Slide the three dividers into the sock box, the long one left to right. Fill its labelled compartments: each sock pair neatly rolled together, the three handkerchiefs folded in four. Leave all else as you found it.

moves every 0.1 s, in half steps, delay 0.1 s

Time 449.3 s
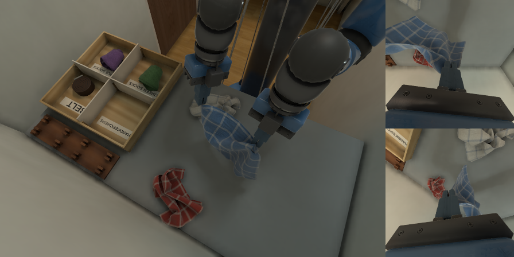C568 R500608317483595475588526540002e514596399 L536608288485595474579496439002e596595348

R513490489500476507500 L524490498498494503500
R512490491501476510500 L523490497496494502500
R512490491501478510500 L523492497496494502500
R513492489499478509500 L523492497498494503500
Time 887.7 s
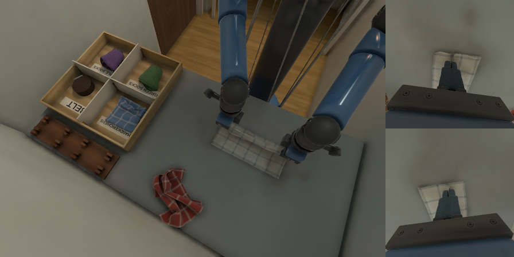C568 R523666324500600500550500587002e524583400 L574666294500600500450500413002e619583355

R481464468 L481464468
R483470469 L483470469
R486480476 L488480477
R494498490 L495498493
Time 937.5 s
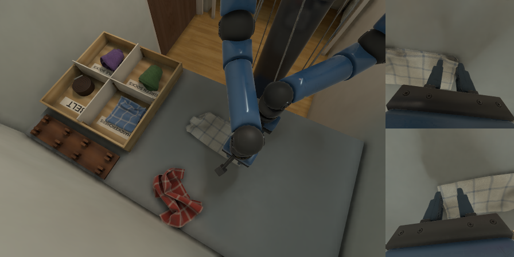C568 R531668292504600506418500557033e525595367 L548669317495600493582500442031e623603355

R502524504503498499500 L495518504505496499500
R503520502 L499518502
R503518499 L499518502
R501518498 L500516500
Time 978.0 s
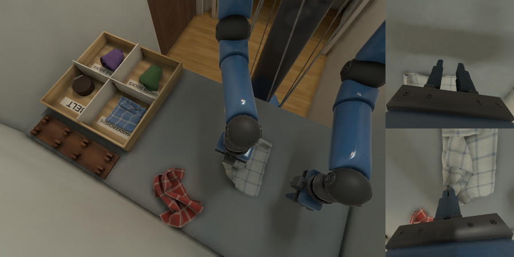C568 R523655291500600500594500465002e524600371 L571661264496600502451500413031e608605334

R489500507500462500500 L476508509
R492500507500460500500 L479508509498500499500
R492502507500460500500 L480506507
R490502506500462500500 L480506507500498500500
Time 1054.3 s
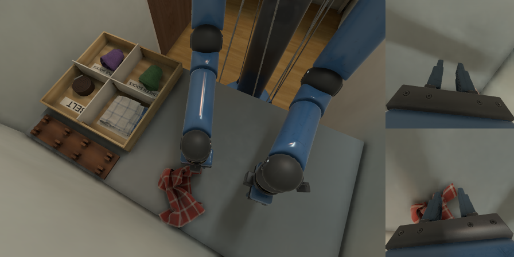C568 R497668287500600501598500479037e505604366 L539655264498600493466493406030e585612333

R501504498500534500500
R500504500500536500500
R500506500500536500500
R500506500500532500500
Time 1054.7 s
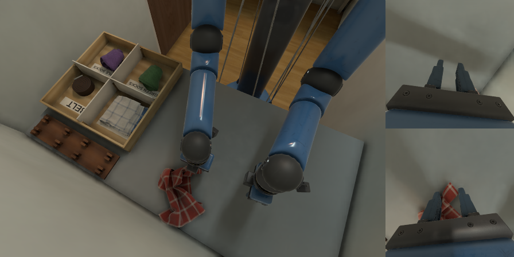C568 R497669286500600501588500453040e505604365 L539655264498600493466493406030e585612333

R500508500500520500500
R500512500499506502503
R500518500
R502522501
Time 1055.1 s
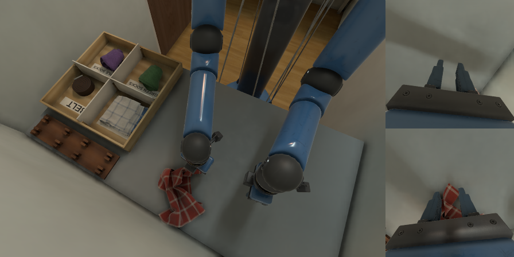C568 R497671286500600501582501443040e505604365 L539655264498600493466493406030e585612333

R502522501
R500522500
R500514500
hold
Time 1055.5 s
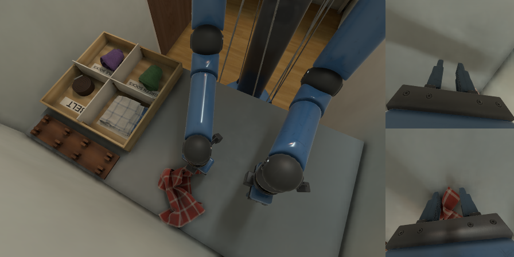C568 R497676286500600501582501443043e505603364 L539655264498600493466493406030e585612333

hold
hold
R502500504498500499497
R507502508498502499500
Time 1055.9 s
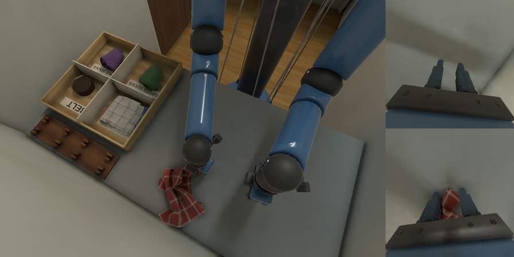C568 R497676287500600500582500443043e505604365 L539655264498600493466493406030e585612333

R506502510
R503500506
R502498501500500500496
R500500500
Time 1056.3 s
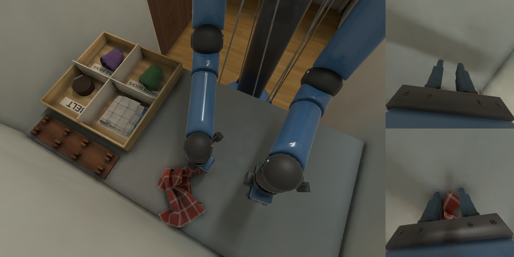C568 R498677288500600500582500442036e506605367 L539655264498600493466493406030e585612333

R500502500
R500502500
R500502500500500500492
hold
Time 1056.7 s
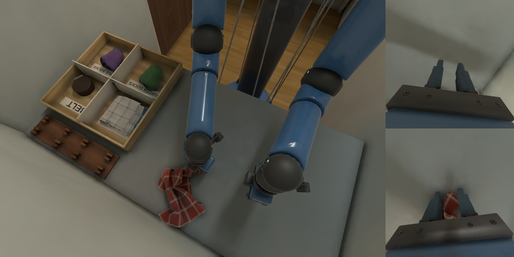C568 R498677288500600500582500442028e506605367 L539655264498600493466493406030e585612333

hold
R500502500
R500504500500500500490
R500504500500500500490
R502502501500500500503
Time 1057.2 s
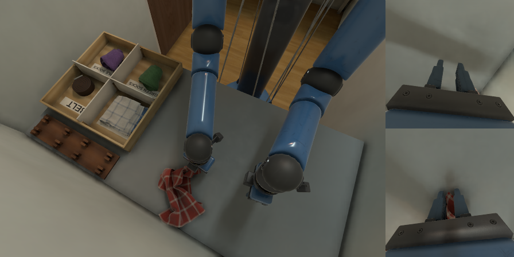C568 R498678288500600500582500442018e506605366 L539655264497600493466493406030e585612333

hold
R499504502501500498495
hold
hold
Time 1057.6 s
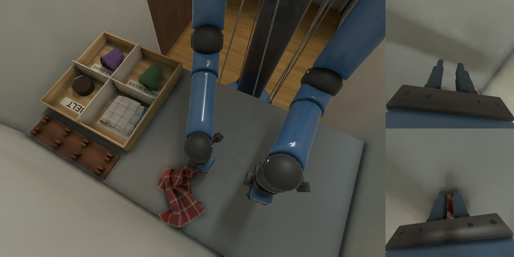C568 R498678288501600500582499442018e505605366 L539655264497600493466493406030e585612333

hold
hold
hold
hold
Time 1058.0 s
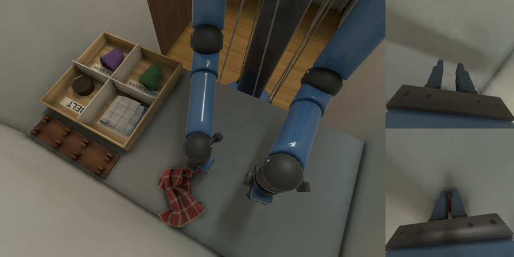C568 R498678288501600500582499442013e505605366 L539655264497600493466493406030e585612333

hold
R499504502502500501493
R499504502502500501493
R501504503500500500495
hold
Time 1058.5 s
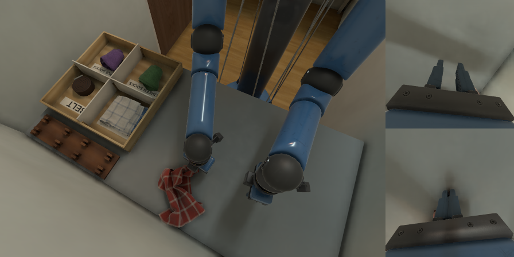C568 R498678288501600499582499442003e505605366 L539655264497600493466493406030e585612333

hold
hold
hold
R499502502
hold
R499504502
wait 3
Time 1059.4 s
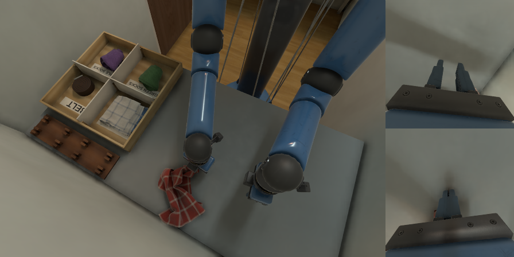C568 R498678288501600499582499442002e505605367 L539655264497600493466493406030e585612333

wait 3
R501488505502498501500
R502474508502494501500
R503468511502492501500
R503470518502492501500
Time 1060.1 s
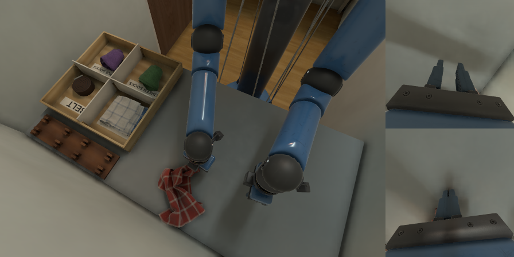C568 R498674289500600500583500445002e506606369 L539655264498600493466493406030e585612333

R503470523499490502500
R504470530496486502500
R502472540496484502500
R500472551497484501500
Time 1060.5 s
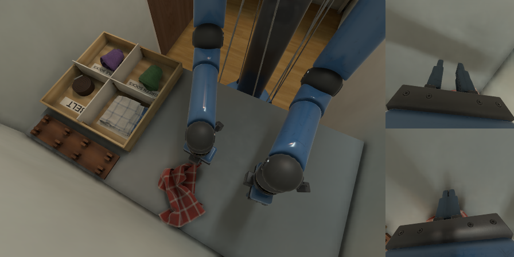C568 R499667295499600498588500452002e507610377 L539655264497600493466493406030e585612333

R501474558497484501500
R503478559496484502500
R502484557496484502500
R503490555496486502500
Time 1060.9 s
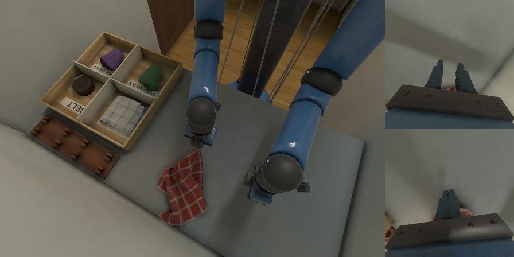C568 R500662307498600495593500464002e508615391 L539655264497600493466493406030e585612333

R503496550499488502500
R502500545500490500500
R501500542500492500500
R503502543497494501500
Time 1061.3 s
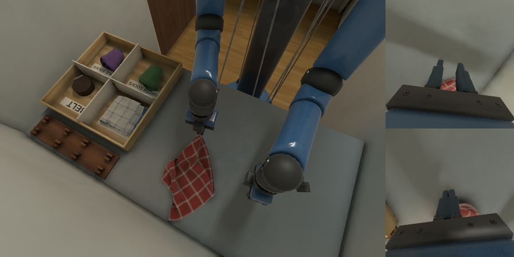C568 R500661318498600493596500472002e509618401 L539655264497600493466493406030e585612333

R504504541497494501500
R504504541500492500500
R502506540500492500500
R502510540500492500500
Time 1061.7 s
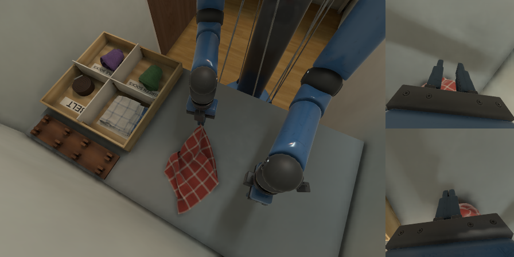C568 R501662327498600492597500477002e510619411 L539655264497600493466493406030e585612333

R503514539497492501500
R502516536497492501500
R502518536500492500500
R502520533500494500500
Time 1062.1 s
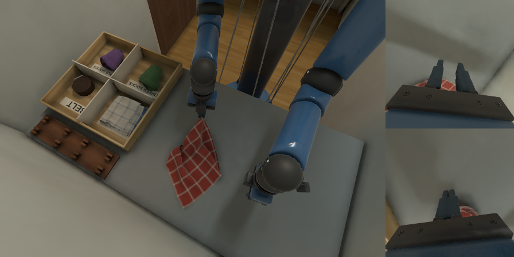C568 R501665336498600490599500483002e511618421 L539655264498600493466493406030e585612333

R502514520
R501504505500498500500
hold
hold
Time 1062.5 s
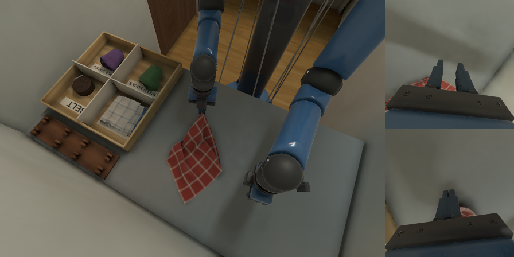C568 R501667339498600490599500486002e511618424 L539655264498600493466493406030e585612333

hold
hold
L490506517503492499504
L479514532503482499506
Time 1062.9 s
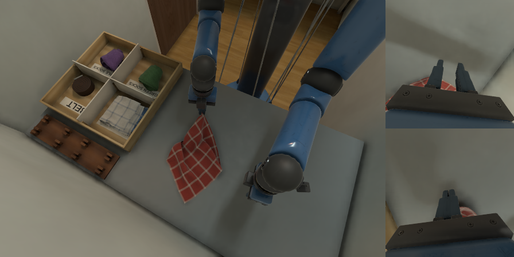C568 R501667339498600490599500486002e511618424 L538655265498600494468493405030e584612333

L475516539503478499500
L475516539504476500508
L474516541504478500500
L475516539503478499500
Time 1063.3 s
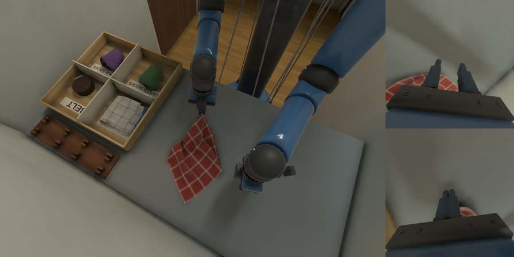C568 R501667339498600490599500486002e511618424 L533659274499600496485496401038e584613337

L475516539503478499500
L473516538504478500505
L472516540504476500500
L475516539504476500500
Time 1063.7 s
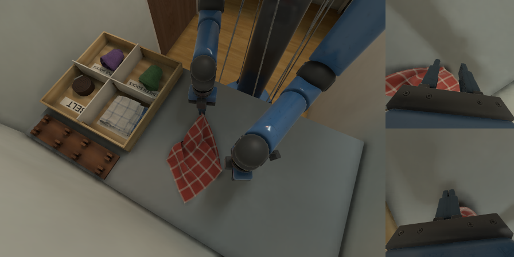C568 R501667339498600490599500486002e511618424 L527663282500600498503498400043e583614340

L475516539504478500500
L477514535503480499500
L487508523502488501500
L495504509502496501503
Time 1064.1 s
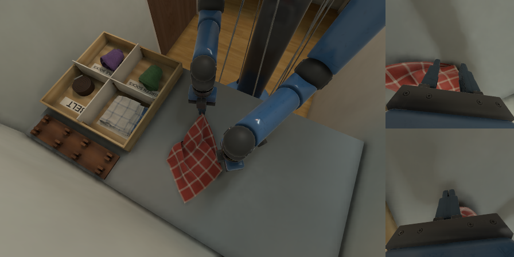C568 R501667339498600490599500486002e511618424 L523666289500600500517500401043e582614342

L500500500500500500500
hold
hold
L500500500500500500503
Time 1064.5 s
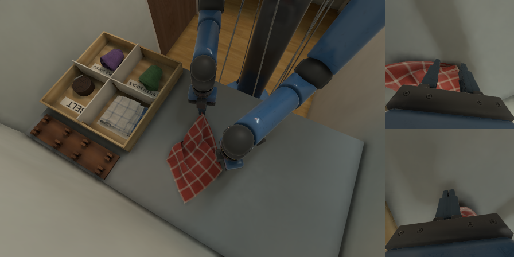C568 R501667339498600490599500486002e511618424 L522666289500600500517500401046e582614342

hold
hold
R500504500497498501500 L489508524500494500495
R501510498497496501500 L477516547500488500491
R501510498498494499500 L474518552500486500500
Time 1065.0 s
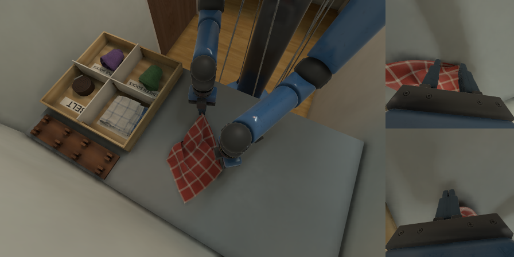C568 R502668339498599489599500487002e511618424 L520668294501600501521500402037e582614344

R501508498498494499500 L477518544499486502496
R503508495497496501500 L484518532499486502500
R504508493497496501500 L491516520500488500500
R503506490497494501500 L496516511
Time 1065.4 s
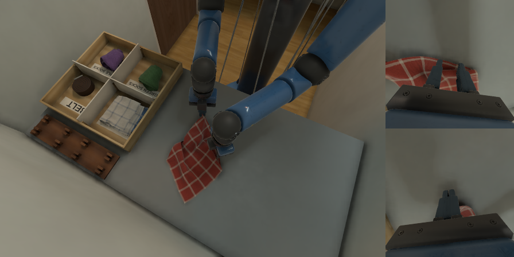C568 R502670338499599488600500491002e511618424 L516671302500600500531500405033e582615346

R503504488498492499500 L498516503502498501500
R505502487498492499500 L500514500
R506502482498494499500 L500512500
R508502479499492502500 L500512500
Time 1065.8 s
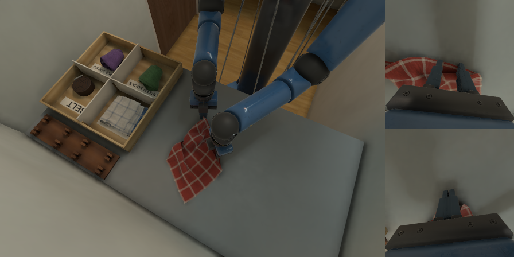C568 R503671335500599486600500496002e511618422 L516675302500600501532501405033e582615346

R509500477499492502500 L500510500
R506500485
L500502500
hold
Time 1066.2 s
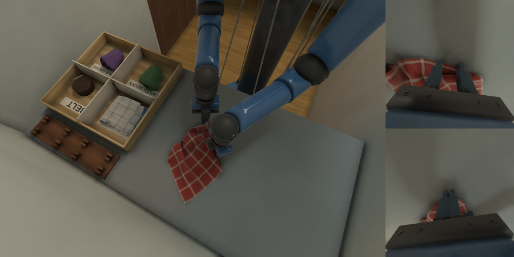C568 R504671331500599486600500500002e510618419 L516676302500600501532501405033e582615346

hold
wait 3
R498500499
hold
hold
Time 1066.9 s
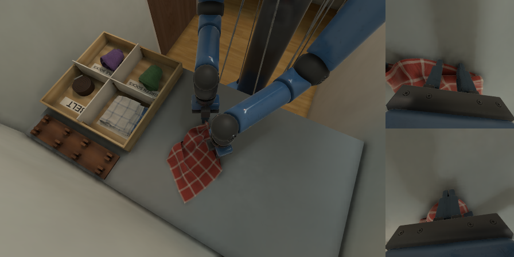C568 R504672331500599486600500499002e510618419 L516676302500600501532501405033e582615346

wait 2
L502504501498498499500
L502506501
L502506501
L500506500
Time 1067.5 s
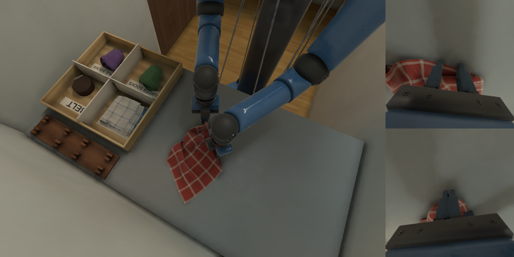C568 R504671331500599486600500499002e510618419 L516677302500600500533500406033e583615347

L500506500
L500506500
hold
L501506498500500500493
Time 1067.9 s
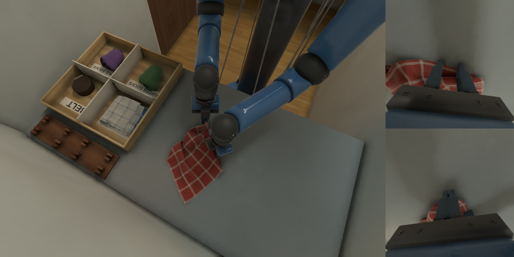C568 R504671331500599486600500499002e510618419 L516678302500600500533500406033e582615346

L501506494
L502506492500500500490
L504506493500500500490
L504506493499500497490
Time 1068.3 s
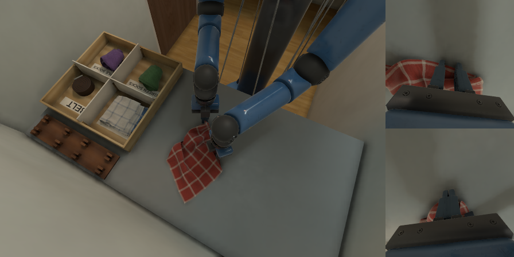C568 R504671331500599486600500499002e510618419 L516678301499600500533500405020e582615346

L504506493
L505506491500500500493
L506506490500500500493
L505506491500500500495
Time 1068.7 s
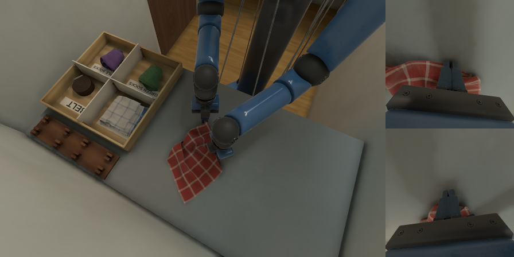C568 R504671331500599486600500499002e510618419 L517678299500600500533500405005e582615345

hold
hold
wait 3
R500496496500498500500 L504496500
R502494492501496498500 L506484501501498498500
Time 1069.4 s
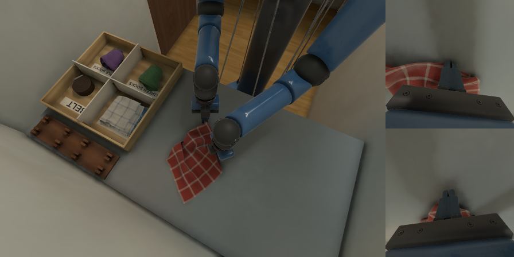C568 R504671331500599486600500500002e510619419 L517677299500600500533500405002e582615345

R506490490501494498500 L506474501
R509488492500494500500 L508470502501498498500
R514482492500490500500 L515466502499494497500
R517478491500486500500 L521460500498490499500
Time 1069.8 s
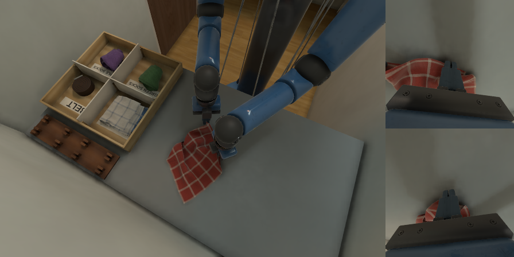C568 R506669329501599486600500505002e510619417 L520671299501600500535500406002e584615346

R519474490500484500500 L527458497500488500500
R522470490500484500500 L534458494500488500500
R523470488500486500500 L536460493500488500500
R526474487500486500500 L536464493500488500500
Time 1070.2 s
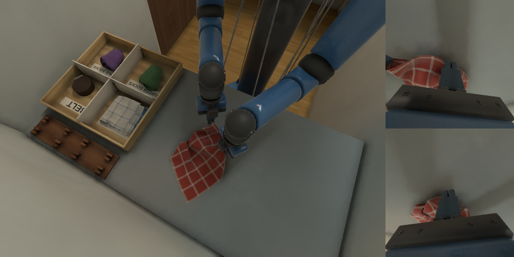C568 R511662327502599486599500517002e510619413 L526661298500600500544499410002e588616348

R525480489500488500500 L535470495501490498500
R525484489501490498500 L534474494501490498500
R525486489501490498500 L531478495500492500500
R525486489500490500500 L531480495500492500500
